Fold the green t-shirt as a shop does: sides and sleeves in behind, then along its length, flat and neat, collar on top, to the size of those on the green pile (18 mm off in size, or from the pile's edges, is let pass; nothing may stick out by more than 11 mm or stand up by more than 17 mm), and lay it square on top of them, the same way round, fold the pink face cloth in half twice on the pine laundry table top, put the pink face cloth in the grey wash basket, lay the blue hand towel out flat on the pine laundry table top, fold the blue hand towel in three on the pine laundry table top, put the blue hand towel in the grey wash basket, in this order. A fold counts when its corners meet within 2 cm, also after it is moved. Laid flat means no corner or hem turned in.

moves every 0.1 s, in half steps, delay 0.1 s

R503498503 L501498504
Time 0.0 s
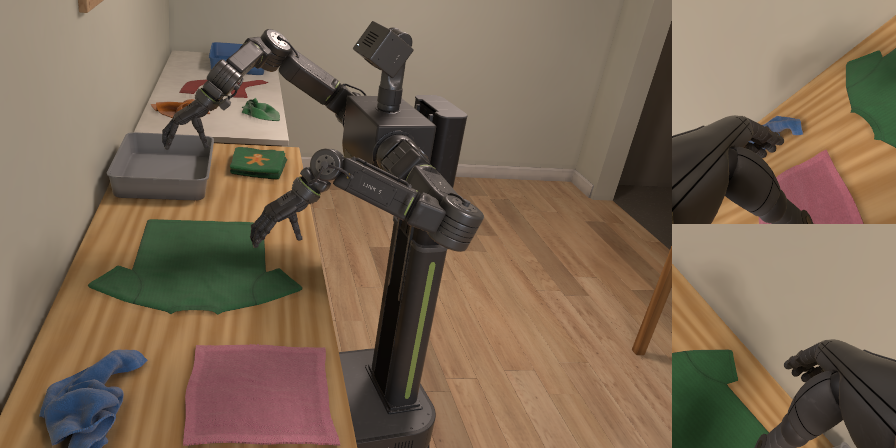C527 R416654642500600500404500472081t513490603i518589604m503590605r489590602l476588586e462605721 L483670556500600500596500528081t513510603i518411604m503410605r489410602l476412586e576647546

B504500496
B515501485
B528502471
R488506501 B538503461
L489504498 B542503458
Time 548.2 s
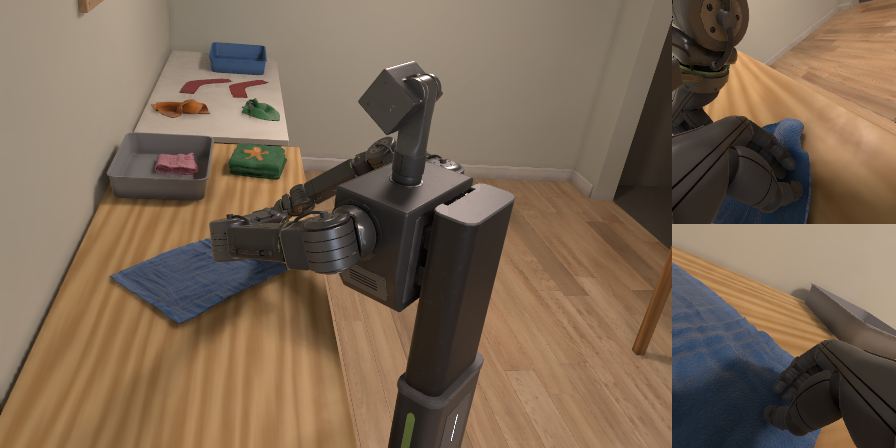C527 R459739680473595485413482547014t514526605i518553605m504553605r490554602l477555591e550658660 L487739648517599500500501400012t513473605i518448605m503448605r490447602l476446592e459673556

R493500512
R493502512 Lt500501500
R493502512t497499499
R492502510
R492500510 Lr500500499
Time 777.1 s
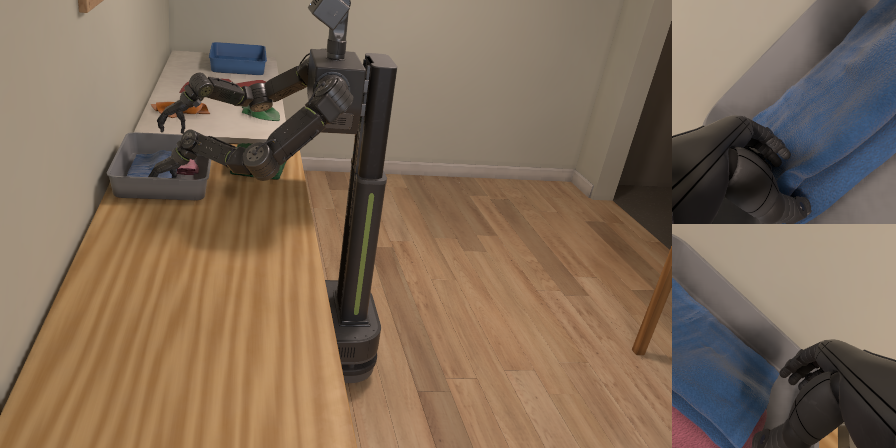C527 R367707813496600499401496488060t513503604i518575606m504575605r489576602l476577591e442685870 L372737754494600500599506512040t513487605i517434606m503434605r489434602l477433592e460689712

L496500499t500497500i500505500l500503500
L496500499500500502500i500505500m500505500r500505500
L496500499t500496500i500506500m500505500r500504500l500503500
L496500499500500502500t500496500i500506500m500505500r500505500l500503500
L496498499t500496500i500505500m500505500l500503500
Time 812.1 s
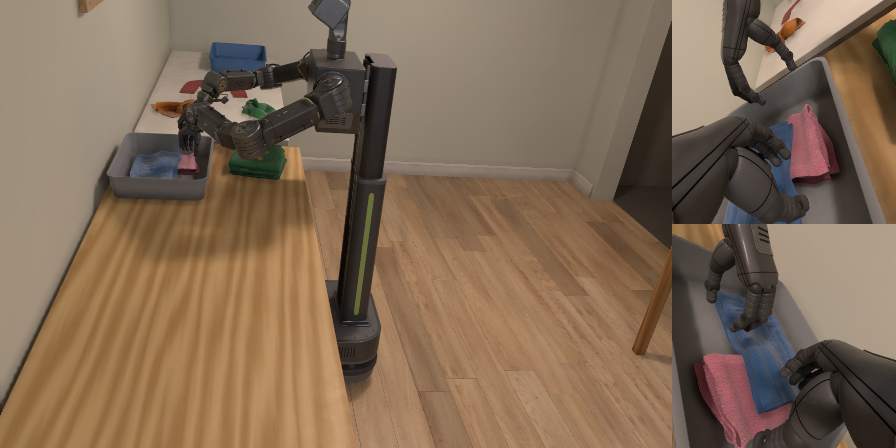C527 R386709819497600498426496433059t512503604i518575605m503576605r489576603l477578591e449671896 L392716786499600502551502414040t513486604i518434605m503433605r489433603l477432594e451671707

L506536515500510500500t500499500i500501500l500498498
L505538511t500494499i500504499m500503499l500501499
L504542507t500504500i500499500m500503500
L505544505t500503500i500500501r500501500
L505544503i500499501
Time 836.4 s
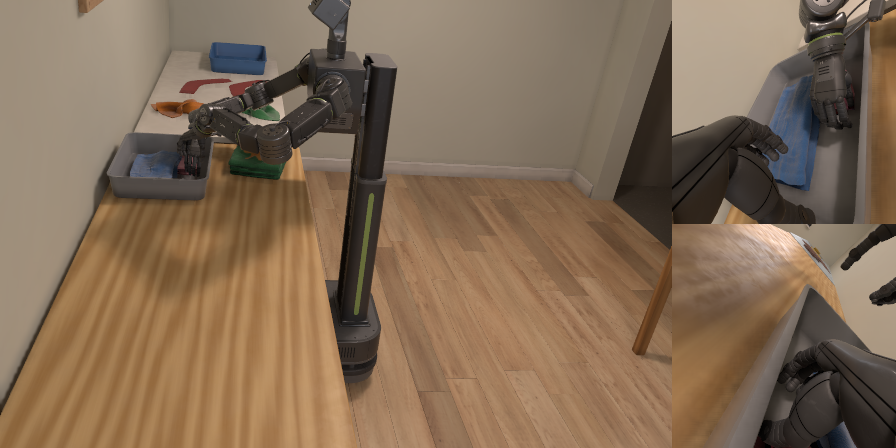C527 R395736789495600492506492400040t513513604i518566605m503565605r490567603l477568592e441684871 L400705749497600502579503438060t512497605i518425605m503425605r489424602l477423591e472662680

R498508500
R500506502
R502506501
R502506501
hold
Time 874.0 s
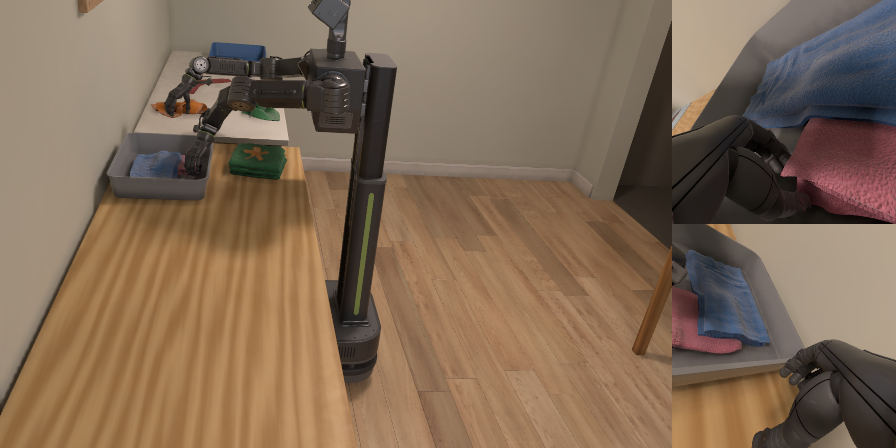C527 R364705858498600497431497427059t513503605i518575605m503575605r489576603l477574592e450664900 L392737792505600494552503586032t514485605i518441605m503441605r490440602l477438592e439652762

L503498497500502500500
hold
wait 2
L502486500
L501474498r500499500
L501466498500502500500e496472501
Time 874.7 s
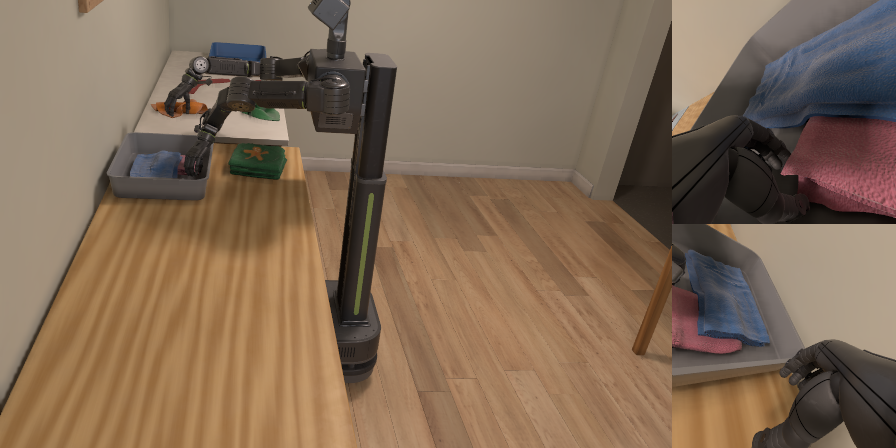C527 R364705858498600497431497427059t513503605i518575605m503575605r489576603l477574592e450664900 L392737791505600494554503584037t513485604i518436605m503436605r490436602l477434592e438652761

L501464498t500501500i500499500m500499500l500499500e498466500
L501462498500502500500e498468499
L501460496500502500500i500499500r500499500e497468497
Re497502497 L502454491500504500500e497462488
L501450485500506500500t500501500i500499500m500499500r500499500l500499500e496456484
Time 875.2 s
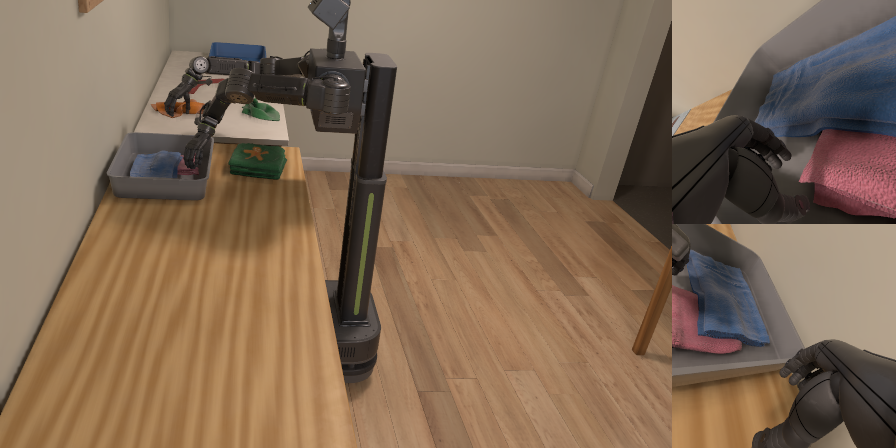C527 R364705858498600497431497427059t513503605i518575605m503575605r489576603l477574592e450664900 L392729791504600494555503584038t513486604i518435605m503435605r489435602l477433592e437644760

L501446477500508500500e497454468
L500446473500510500500i500499500r500499500
L501452469500514500500
L499462469500516500500t500501500i500499500m500499500r500499500l500499500e497476453
L499474471500518500500e496492450
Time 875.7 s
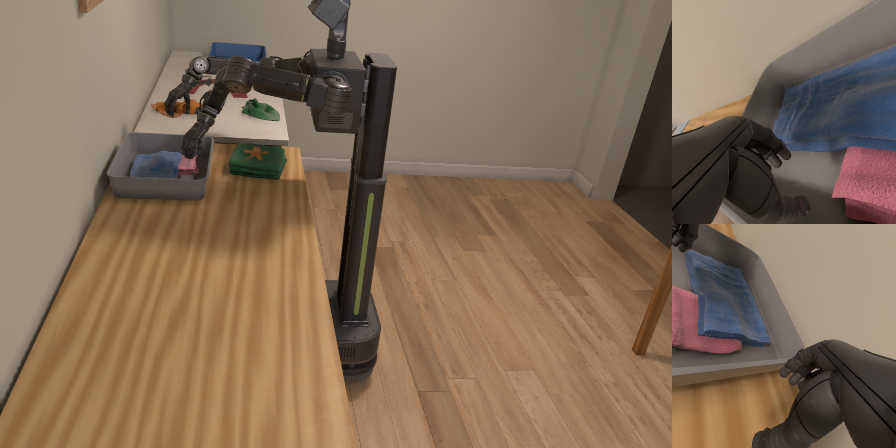C527 R364705858498600497431497427059t513503605i518575605m503575605r489576603l477574592e450664900 L391718787504600494561503580040t513487604i518434605m503434605r489434602l476432592e437633753

L499482471502520500500i500499500r500499500e496498450
L499488471502524500500e499492453
L500490473502526500500t500501500i500499500m500499500r500499500l500499500
L500490473502530500500
L498490474502532501500
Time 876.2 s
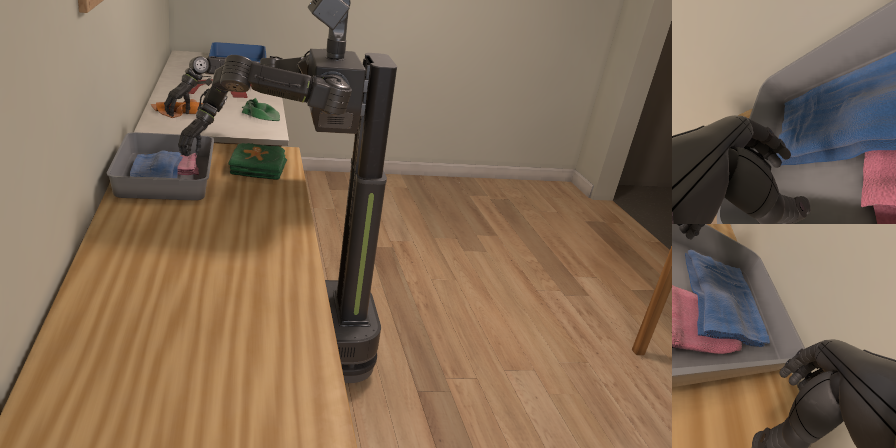C527 R364705858498600497431497427059t513503605i518575605m503575605r489576603l477574592e450664900 L391713781503600494573502568042t513488604i518433605m503433605r489433602l476431592e436630741

L498490474502534501500
L498492476502536501500t500501500
L499494478502536501500
L497496478502536501500e509504444
L497496480502536501500e509510444
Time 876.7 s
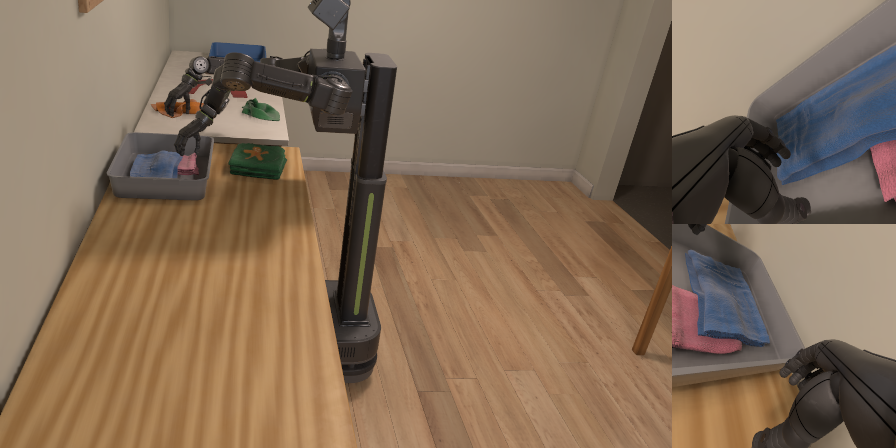C527 R364705858498600497431497427059t513503605i518575605m503575605r489576603l477574592e450664900 L390712776500600495589502546043t513489604i518433605m503433605r489432602l476431592e438626731

L497496480505536503500i500499500m500499500r500499500l500499500
L498496484505534503500e512510448
L498496484504532501500e513516450
L499498486502530501500e512516456
L499498486502530501500
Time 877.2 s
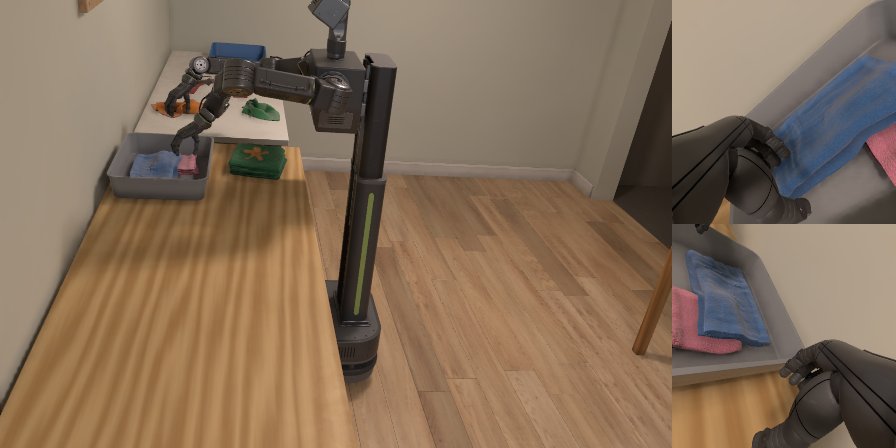C527 R364705858498600497431497427059t513503605i518575605m503575605r489576603l477574592e450664900 L388711772498600498598502520044t513489604i518432605m503432605r489432602l476430592e441628719

L499498488502530501500
L499498488502528501500
L500498492502518501500
hold
hold
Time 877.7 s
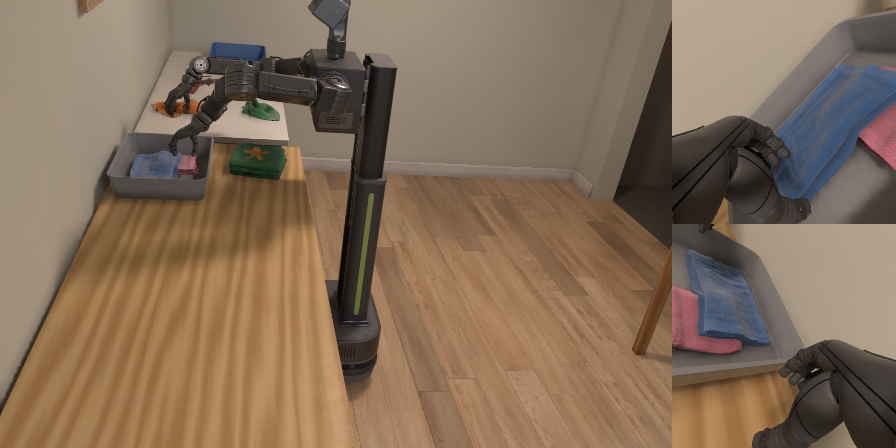C527 R364705858498600497431497427059t513503605i518575605m503575605r489576603l477574592e450664900 L388711770497600500600503499044t513489604i518432605m503432605r489432602l476430592e443629711

hold
L506498490500506500500
L510498483500514500500e512508472
L513496476500520500500e519514459
L514496472500524500500
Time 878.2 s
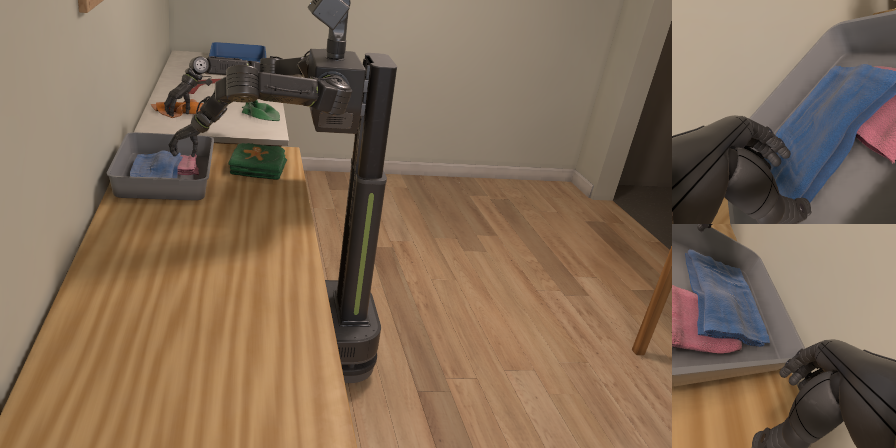C527 R364705858498600497431497427059t513503605i518575605m503575605r489576603l477574592e450664900 L388711768497600500600503493044t513489604i518432605m503432605r489432602l476430592e444629709

L517496467500528500500
L518496465502530500500e530506452
L522494462502532500500e536512444
L521494460500534502500e538512446
L521494458500534502500e539512450
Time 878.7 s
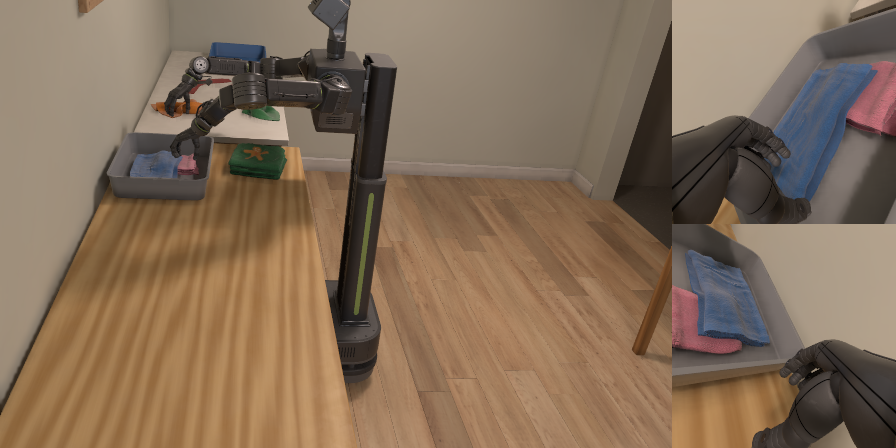C527 R364705858498600497431497427059t513503605i518575605m503575605r489576603l477574592e450664900 L392710761497600501596503471045t513489604i518432605m503432605r489432602l476430592e451631698

L520494462500534500500e537510456
L518494465500530500500e532508464
L517496469500528500500e527500473
L516498472500524500500e519494483
L513498476500520500500e514496489
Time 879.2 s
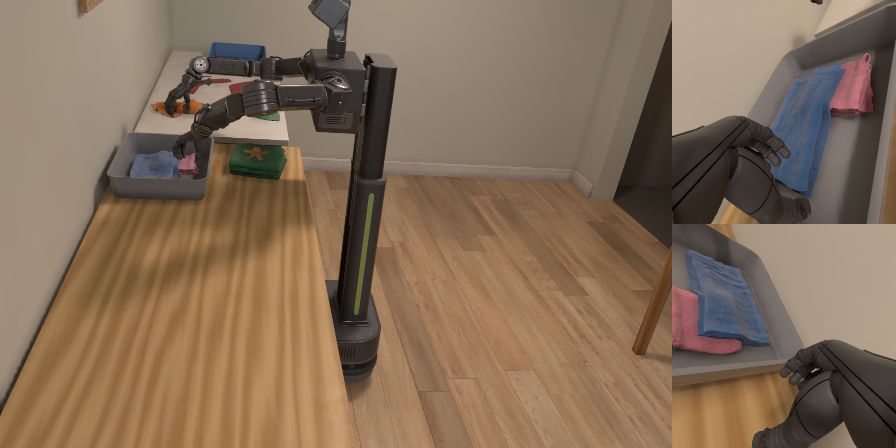C527 R364705858498600498431497427059t513503605i518575605m503575605r489576603l477574592e450664900 L396709753497600502585504448045t513489604i518432605m503432605r489432602l476430592e459633688

L507496486500512500500
hold
hold
hold
hold
hold
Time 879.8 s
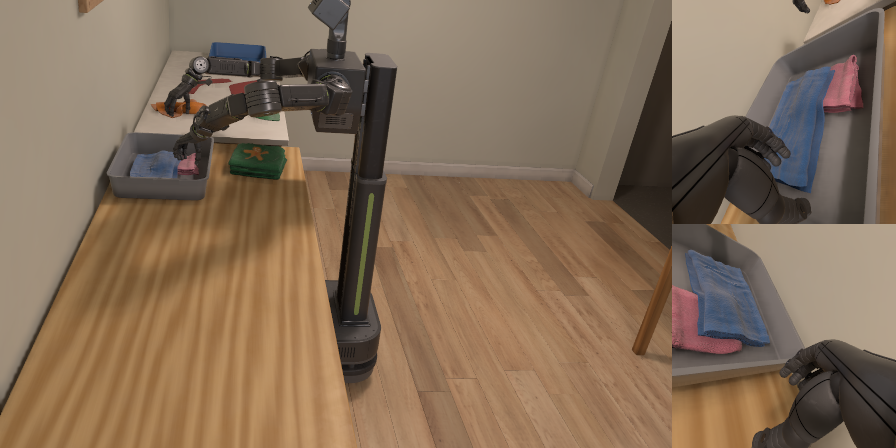C527 R364705858498600498431497427059t513503605i518575605m503575605r489576603l477574592e450664900 L397709750497600502582504442045t513489604i518432605m503432605r489432602l476430592e462632686

L504500501
hold
L504498501
hold
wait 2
R507498486500498500500t500501500i500499500m500499500r500499500l500502499 L496500499
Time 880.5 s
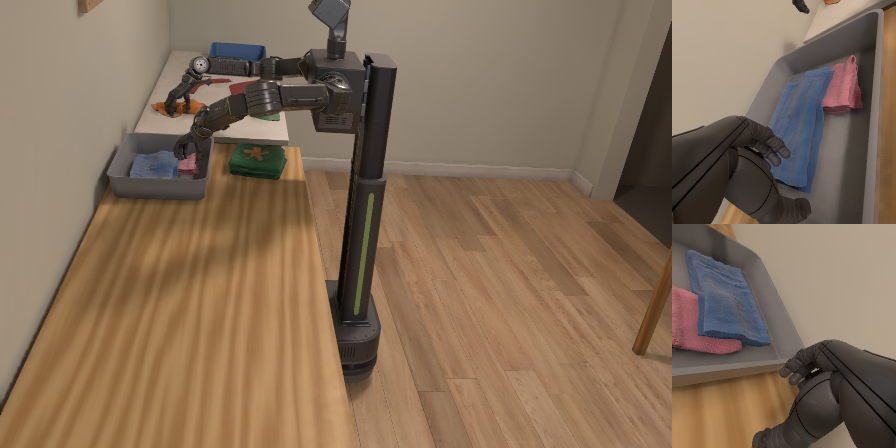C527 R364705858498600498431497427059t513503605i518575605m503575605r489576603l477574592e450664900 L397708751497600502582504442045t513489604i518432605m503432605r489432602l476430592e462632686

R510498473502496500500t500504500i500497500m500498500r500498500l500501500 L491500498e495510503
R514500464502494500500t500501500i500498500r500499500 L487500497500498500500
R515498459502494500500t500505500i500496500m500498500r500497500l499500500 L485500495
R515498459501494498500t501515499i499491500m500495500 L485500495
R517498457503494497500t500502500i500498500m500497500r500497500l500498500 L485500497
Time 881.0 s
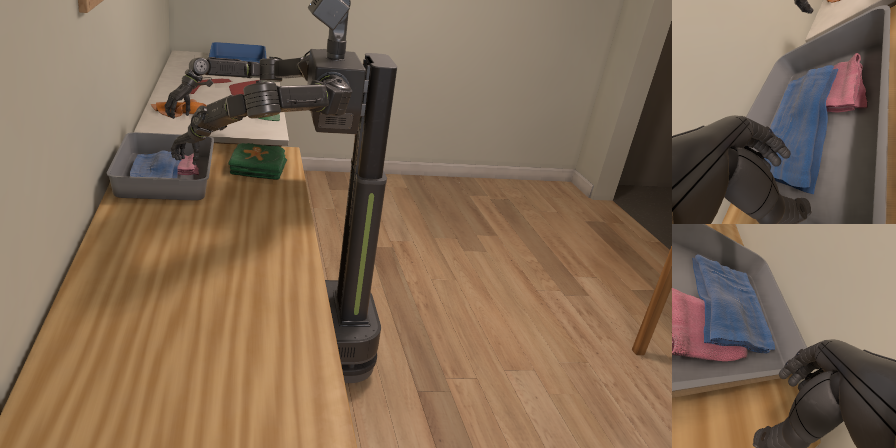C527 R366705852498600499433498425055t513506605i518573605m503574605r489574603l477575592e450665900 L394709750497600502582504443045t513489604i518432605m503432605r489432602l476430592e461633686

R518500455503492497500t500505499i500496500m500496500 L483500496500498500500
R519500450503490497500t499496500i500501500m500498500r500497500l500498500 L483500496
R519500448503488497500 L483502496
R520500444503488497500t500499500i500499500m500498500l500498500 L483502496500498500500
R523502439503486497500i500499500r500497500 L481500496
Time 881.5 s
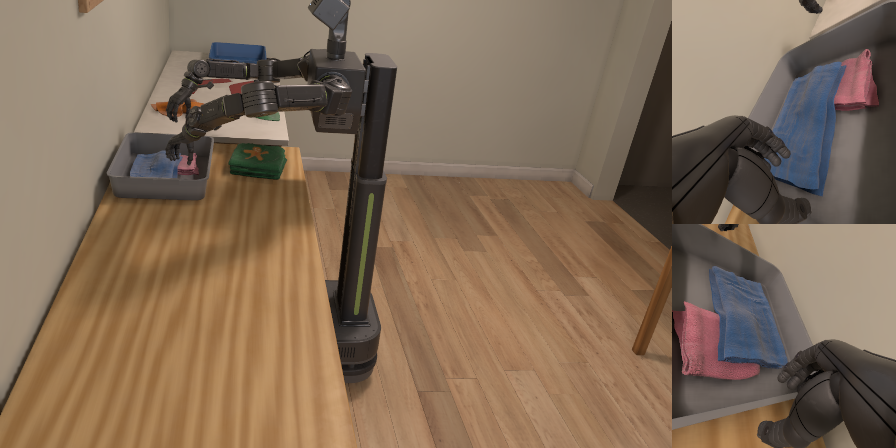C527 R370705842501600501439501421044t513511604i518568605m503569605r490570603l477572592e447666897 L390709749497600502583503444045t513489604i518432605m503432605r489432602l476430592e459633688

R525502439505484497500t500502500i500497500m500498500l500499500 L481500496
R526502434505484497500t500504500r500496500l500497500e476502469 L481500496500498502500
R525502432507482496500t501513498i500494499m500497499r500496500l500495500e473498465 L483500496
R525504430507480496500t500503500i500497500m500496500l500497500 L483500496
R527504430507478496500t500507499i500495500r500496500l500495500 L483500496
